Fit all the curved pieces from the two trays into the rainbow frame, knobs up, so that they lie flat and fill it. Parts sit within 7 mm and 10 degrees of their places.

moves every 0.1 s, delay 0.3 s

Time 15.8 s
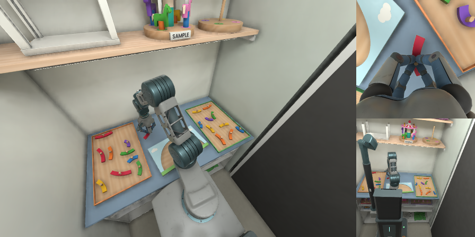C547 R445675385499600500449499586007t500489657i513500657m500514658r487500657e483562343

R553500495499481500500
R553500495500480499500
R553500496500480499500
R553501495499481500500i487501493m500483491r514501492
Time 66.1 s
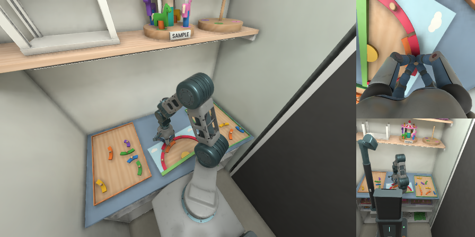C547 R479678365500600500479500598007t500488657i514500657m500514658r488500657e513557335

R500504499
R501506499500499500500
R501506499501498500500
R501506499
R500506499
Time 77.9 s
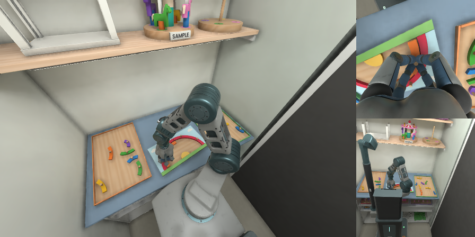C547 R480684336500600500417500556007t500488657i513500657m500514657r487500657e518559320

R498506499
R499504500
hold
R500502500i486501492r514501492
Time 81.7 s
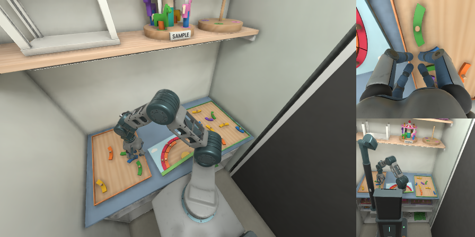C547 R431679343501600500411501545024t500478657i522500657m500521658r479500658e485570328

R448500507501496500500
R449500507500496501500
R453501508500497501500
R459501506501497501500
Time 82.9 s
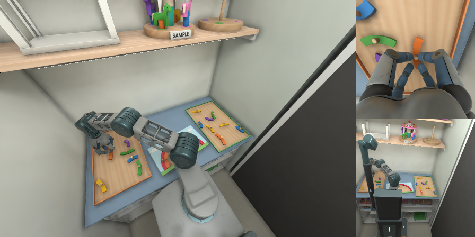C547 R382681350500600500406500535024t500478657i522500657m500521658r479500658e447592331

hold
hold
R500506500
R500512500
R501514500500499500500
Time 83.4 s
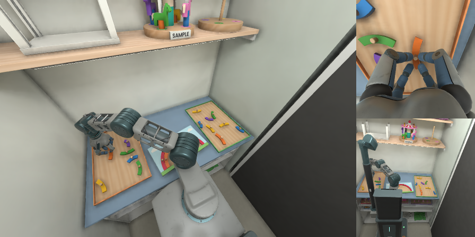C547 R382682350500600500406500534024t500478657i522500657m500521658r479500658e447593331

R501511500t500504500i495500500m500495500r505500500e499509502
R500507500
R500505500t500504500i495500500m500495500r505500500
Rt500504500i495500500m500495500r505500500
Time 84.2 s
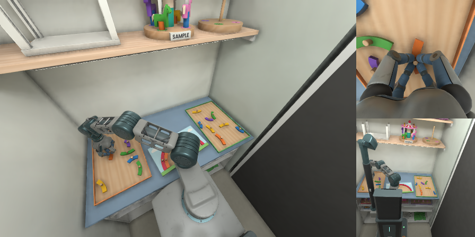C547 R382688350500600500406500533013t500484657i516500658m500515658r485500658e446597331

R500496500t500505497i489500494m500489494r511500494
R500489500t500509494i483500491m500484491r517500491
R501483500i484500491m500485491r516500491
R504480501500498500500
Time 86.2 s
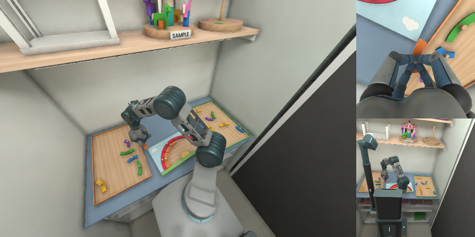C547 R440675362499600500404499472007t500486657i513500657m500512657r487500657e492570335

R555500511499486499500e538493497
R554501511499486500500
R555501511500485500500
R555501511500485499500
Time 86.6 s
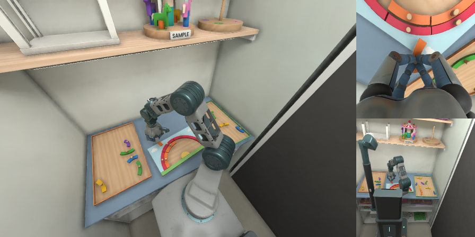C547 R463675366500600500412500452007t500486657i513500657m500512657r487500657e507565335

R554500511500486499500
R552500511500486500500
R547500510500485500500
R537502507500486499500
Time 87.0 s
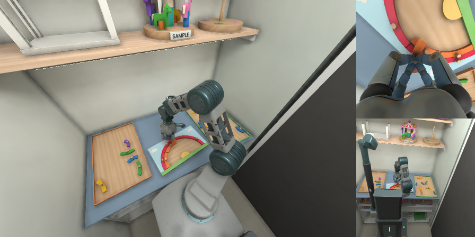C547 R486676371500600500424500434007t500486657i513500657m500512657r487500657e522562333

R527504505500487499500
R517506504500491500500
R510507502500494500500t500509495i485499492r515499492
R503505501i485499492r515499492
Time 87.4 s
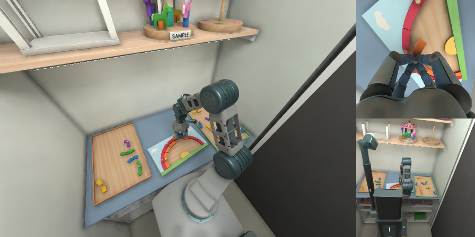C547 R503676374500600500438500422007t500486657i513500657m500512657r487500657e533560332

R500503500i485499492r515499492
Ri485499491m500488493r515499492
Ri485499491r515499491
Ri485499491r515499491
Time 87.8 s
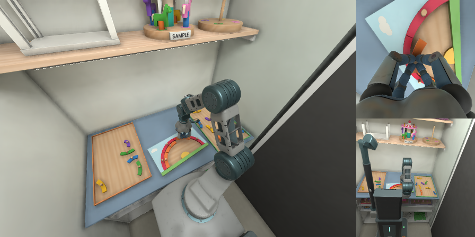C547 R508678375500600500446500416007t500486657i513500657m500512657r487500657e535561333

Ri485499492r515499492
Ri485499492r515499492
R500500500500499500500i485499492r515499492
R500499500500497501500i485499492r515498492
R500497500501494502500i485498492r515498492
R501495500501491503500i485498492m500488494r515498492
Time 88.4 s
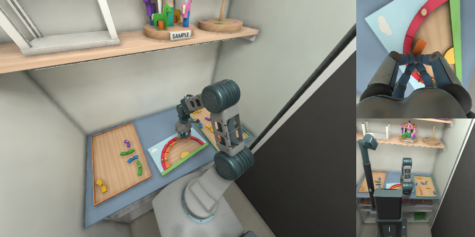C547 R508678375500600500446500416007t500486657i513500657m500512657r487500657e535561333

R500497500500490503500i485498492r515498492
R500501501500492503500i485498492r515498492
R500504501i485498492r515498492
R500504500i485498492r515498492
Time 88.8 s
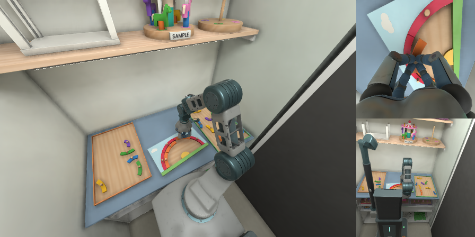C547 R508677375498600501451500413007t500486657i513500657m500512657r487500657e536560332

Ri485498492r515498492
Ri485498492r515498492
Ri485498492r515498492
Ri485498492r515498492
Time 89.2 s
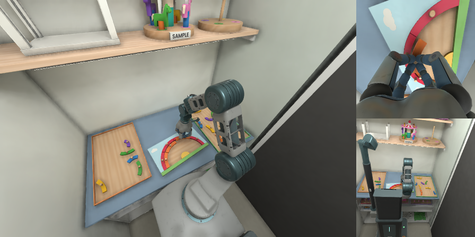C547 R508678376495600500459498409007t500486657i513500657m500512657r487500657e537561333

Ri485498492r515498492
Ri485498492r515498492
Ri485498492r515498492
R500501500i485498492r515498492
R500506500499499499500i485498492r515498492
R500510500498498499500i485498492r515498492
R500513500i485498492r515498492
R500512499i485498492r515498492
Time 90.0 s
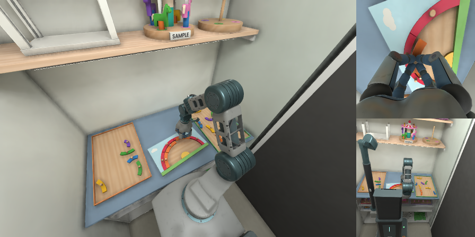C547 R508678376495600500459498409007t500486657i513500657m500512657r487500657e537561333

R500511499i485498492r515498492
R499509500i485498492r515498492
R496508503i485498492r515498492e497507504
R493507504i485498492m501488494r515498492
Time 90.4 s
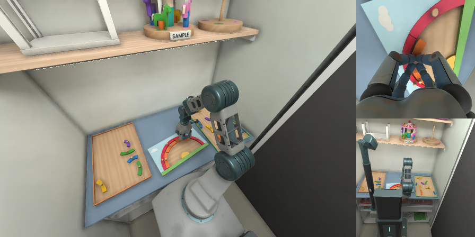C547 R508683375496600498461497408007t500486657i513500657m500512657r487500657e535563336

R494506503i485498492m501488494r515498492
R496504502i485498492m501488494r515498492
R499503501i485498492m501488494r515498492
Ri485498492m501488494r515498492
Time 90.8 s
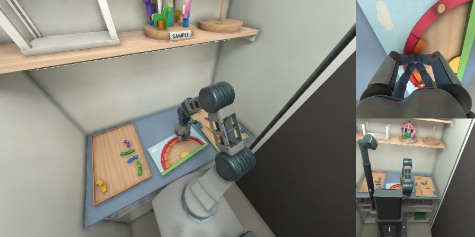C547 R506686376496600498461497408007t500486656i513500657m500512657r487500657e533566338

Ri485498492m501488494r515498492
Ri485498492m501488494r515498492
Ri485498492m501488494r515498492
R500501500i485498492m501488494r515498492
Ri485498492m501488494r515498492
Ri485498492m501488494r515498492
Ri485498492m501488494r515498492
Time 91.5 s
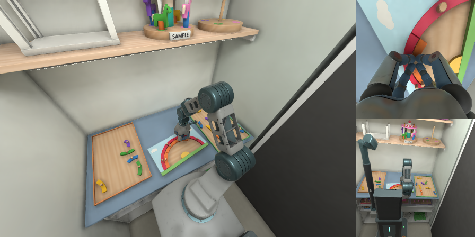C546 R506687377496600499460497408007t500487656i513500657m500512657r488500657e533566339

R500501500i485498492m501488494r515498492
Ri485498492m501488494r515498492
Ri485498492m501488494r515498492
Ri485498492m501488494r515498492
Ri485498492m501488494r515498492
Ri485498492m501488494r515498492
Ri485498492m501488494r515498492
Ri485498492m501488494r515498492
Rt500507496i487498493m501490495r512498493
Rt500503499i495499498m500496499r505499498
Rt500499500i501500500m500501500r499500500
Rt500497500i503500500m500503500r497500500
R500501500t500495500i505500500m500505500r495500500
Rt500493500i507500499m500508499r492500499
Ri506500500m500506500r494500500
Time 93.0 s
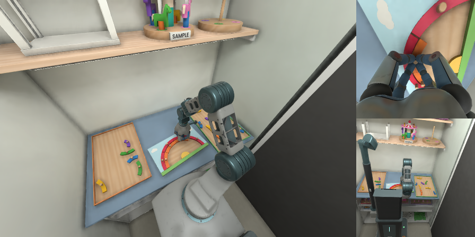C547 R506686377496600499461497408010t500485657i515500658m500514658r486500658e533566338

Rt500498501i503500500
R500500500
R499497501
R499494501
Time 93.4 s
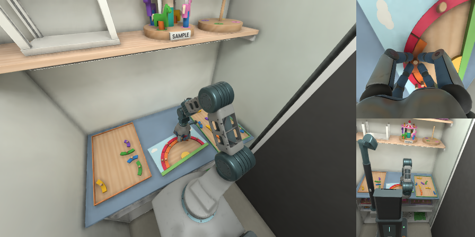C547 R506687376496600499461497408023t500478657i521500657m500521657r479500657e533566338

R501489501500503500500
R504485500500507500500
R511485500499511499500
R518489500499515499500
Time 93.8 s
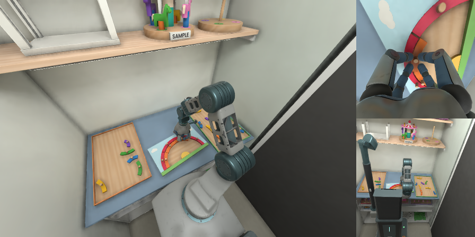C547 R506685377496600499460497408023t500479658i521500657m500521657r479500657e533565338

R526495501499518499500
R532499501500519499500
R537500501500519499500
R540500501500520499500
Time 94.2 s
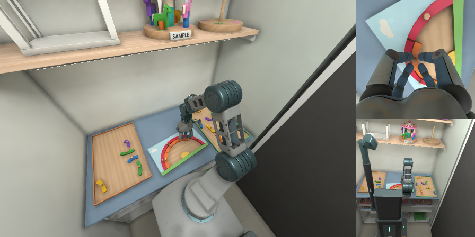C547 R510679377497600499447497415023t500479658i521500657m500521657r479500657e537562334

R540501501499520499500
R540501501499519499500
R541501501500519499500
R541501501500519499500
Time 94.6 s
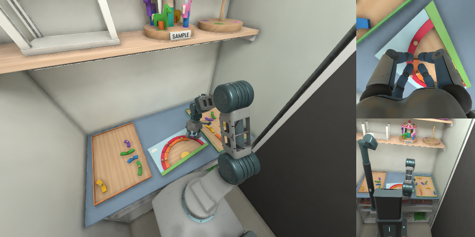C547 R527679377497600499423498436023t500479658i521500657m500521657r479500657e544561332

R541501501500519499500
R540500502500520499500
R540500502500520499500e519503495
R541501501500519499500e520505495
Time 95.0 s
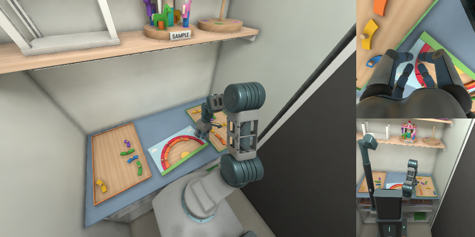C546 R542679378498600499410498457023t500479658i521500657m500521657r479500657e552560331

R541501500500519500500
R540500501500519500500
R538501502500519499500
R535501501500519499500
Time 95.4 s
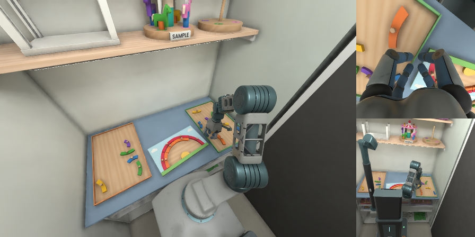C547 R561679378499600499401499488023t500479658i521500657m500521657r479500657e560562329

R528502501500519499500
R521504500500517499500
R513506501500513499500
R507506500500508499500
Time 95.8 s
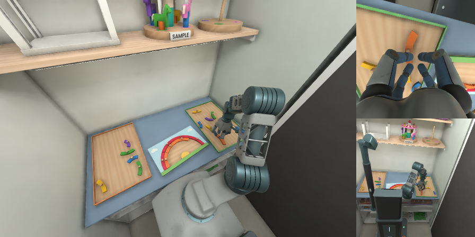C547 R577679379499600500401499516023t500479658i521500657m500521657r479500657e568563329

R503505500500504499500
hold
R500502500
hold
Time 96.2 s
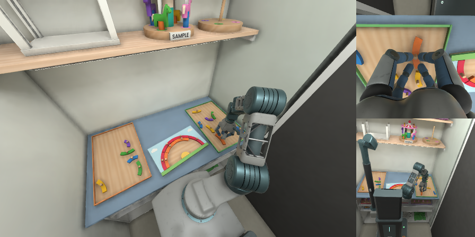C547 R582682379500600500405500532023t500479658i521500657m500521657r479500657e571565330

hold
hold
R499506500
R499512500
R499514500
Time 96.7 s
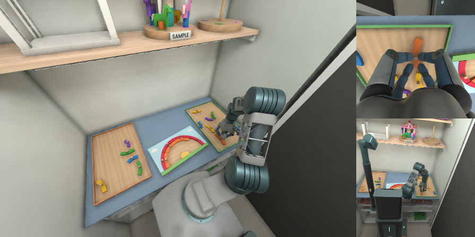C547 R582682379500600500405501532023t500479658i521500657m500521657r479500657e571565330

R500511500t500505500i496500500m500496500r505500500
R500508500
R500505500t500506500i496500500m500495500r505500500
R500503500t500506500i495500500m500495500r505500500
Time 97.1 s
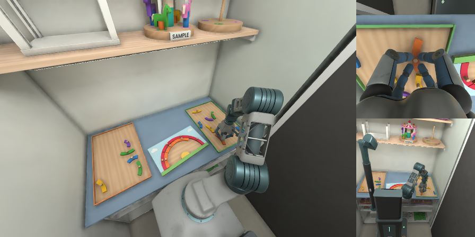C547 R582685379500600500405501532023t500479658i521500657m500521657r479500657e571567333

Rt500506500m500495500r505500500
Rt500506500i495500500m500495500r505500500
R500500500t500500499i495500500m500500499r500500499
R500498500t500503498i499500499m500497498r503500498
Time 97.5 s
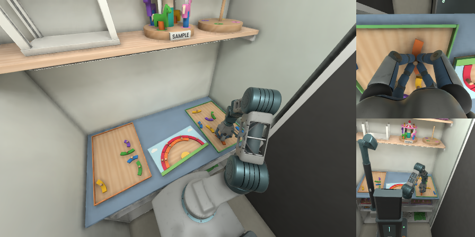C547 R582688379500600500405501532012t500485658i517500657m500516657r484500658e571568334

R500495500t500507496i494500496m500491495r509500495
R500489500t500511495i489500493m500485493r515500493
R499484500t500509496i490500494m500487494r512500494
R497481500500498500500i490500495m500487494
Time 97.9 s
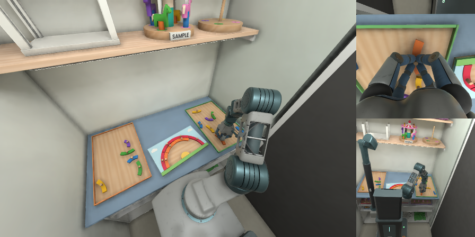C547 R582688379501600500405501532010t500487658i514500658m500516658r485500658e571567334

R493480499500496500500r512500494
R486483498500493501500m500486493
R478488497500490501500
R469493496500489500500t500509496i489500495r513500494
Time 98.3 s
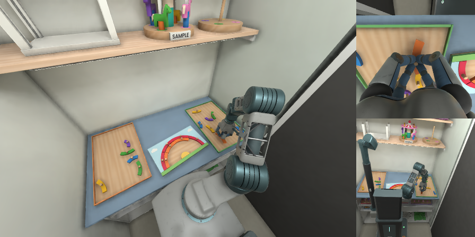C547 R581682379501600500405501532007t500489658i513500657m500515658r487500657e570564330

R461496495500489500500i489500494
R455499493500489500500t500509495m500485492r513500493
R453500493499488500500i488500494r514500493e481497496
R452501493499488500500t500510495
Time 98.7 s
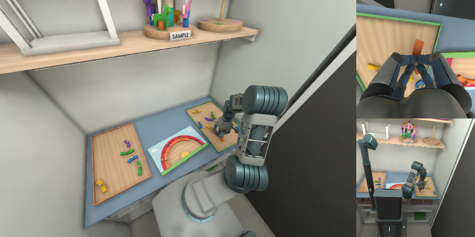C547 R573676378500600500402500519007t500489658i513500657m500515658r487500657e566560326

R452501492500488500500i488500493m500484492r514500492
R455501493500488501500
R459501494500489501500i487501493r515501492
R467502495500489500500i487501493r515501492
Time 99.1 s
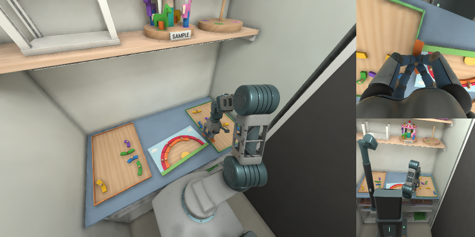C547 R553675375500600500400500502007t500489658i513500657m500515658r487500658e557559325

R475504497500490500500t500510494m500483491
R485506498500493501500i487501493
R492507499500496501500
R497505500500498500500
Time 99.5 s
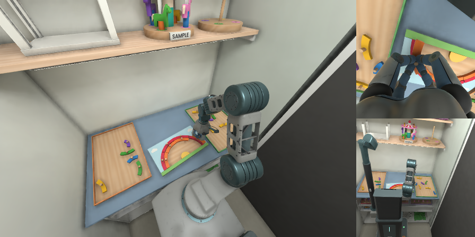C547 R536676372500600500401500485007t500489658i513500657m500515658r487500658e550557325

R499503500
hold
Ri487501492r516501491
hold
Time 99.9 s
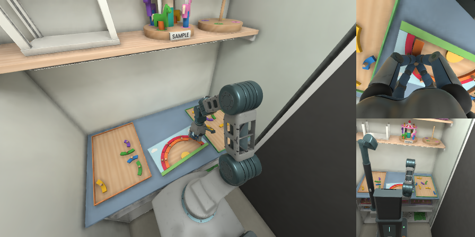C547 R532678371500600500402500478007t500489657i513500657m500515658r487500658e547558327

hold
R501501500
R501504500t500510495i487501493m499483491r516501491
R501506501
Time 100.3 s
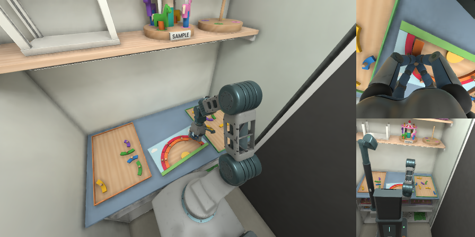C547 R532678371500600500402500478007t500489657i513500656m500515658r487500657e547558327

R501506501500500501500
R501506500i487501493m499483491r516501491
R500506500i487501493m499483491r516501491
R500506500501499500500i487501493m499483491r516501491
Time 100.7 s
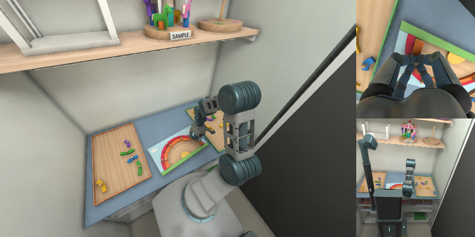C547 R532680372500600500402500478007t500489657i513500656m500515658r487500657e547559328

R500506500i487501493m499483491r516501491
R500506499i487501493m499483491r516501491
R500507500i487501493m499483490r516501491
R500507500i487501493m499483490r516501491
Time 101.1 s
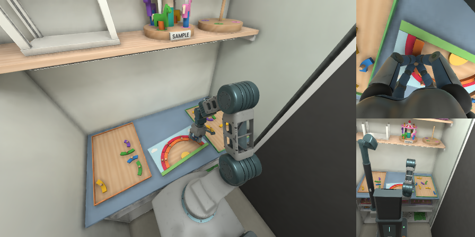C547 R532682372499600501403499477007t500489657i513500657m500515658r487500657e547560330

R500506500i487502493m499483490r516502491
R500506500i487502493m499483491r516502491
R500506501i487502493m499483491r516502491
R500505501i487502493m499483491r516502491
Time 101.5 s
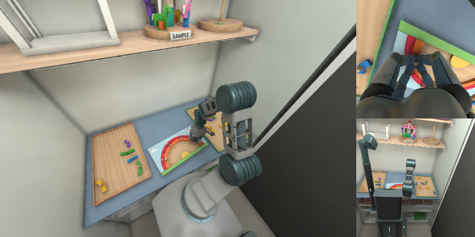C547 R532685372499600501403499477007t500489657i513500657m500515657r487500657e546561331

R500503500i487502493m499483491r516502491
R500502500i487502493m499483491r516502491
Ri487502493m499483491r516502491
Ri487502493m499483491r516502491
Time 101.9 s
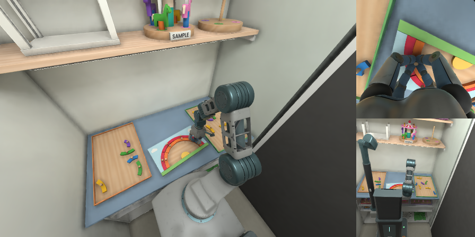C547 R532687372499600501403499477007t500489657i513500657m500515657r487500657e546562333

Ri487502493m499483491r516502491
Ri487502493m499483491r516502491
Ri487502493m499483490r516502491
R500501500i488502493m499483491r515502491
Rt500504498i494501497m500492496r507501496
Rt500499500i501500500m500501500r499500500
Rt500497500i502500500m500503500r498500500
Rt500496500i504500500m500504500r496500500
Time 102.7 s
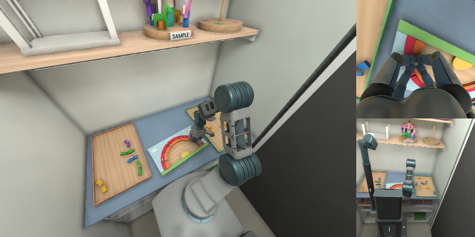C547 R532687372499600501403499477007t500489657i513500657m500515657r487500657e546562333

R500502500t500490500i509500500m500508500r492500500
Rt500490500m500508500r492500500
Rt500490500i504500501m500508500r492500500
Rt500493500m500506500r494500500
R500498500t500497500i501500500m500501500r499500500
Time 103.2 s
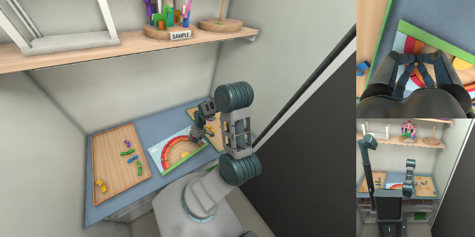C547 R532687372499600501403499477018t500482657i519500657m500520657r482500657e546562334

R500493500t500505499i496500498m500493498r507500498
R502488501500501500500t500510497i490500495m500486495r514500495
R504483503500503500500t500512496i486500493m500483493r517500493
R509484509500506500500t500498501i501500501m500501501r499500501
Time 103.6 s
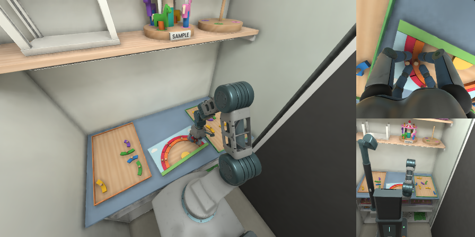C547 R532687372499600501403500477032t500475657i522500657m500526657r476500657e546562333

R515488515499508500500t500499501i500500501m500500501r500500501
R524494523499509500500t500494503i510500505m500508504r490500504
R531498529500510500500i507500503r493500503
R537500534500511500500e517513516
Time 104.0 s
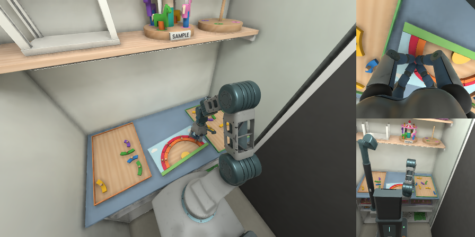C546 R534681374499600501402500482010t500484654i512500653m500513653r489500653e548559330

R540501538500511499500
R540501537500511499500
R537501535500510500500m500501501
R531502530500510500500
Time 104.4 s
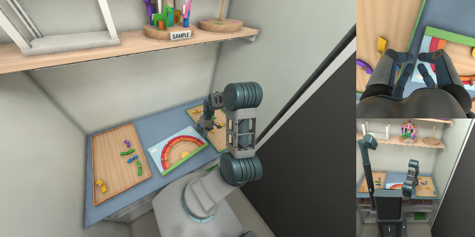C547 R549679387499600500400499498023t500479657i521500657m500520657r479500657e554562335

R525504523501509499500
R515505515501507499500
R509506508500505499500
R504505504500503500500
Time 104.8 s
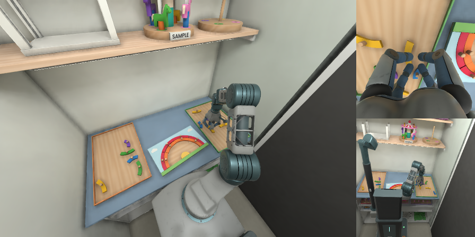C547 R563680401499600500401499513024t500479657i521500657m500521658r479500658e560569344

R501504502
R500502500
hold
hold
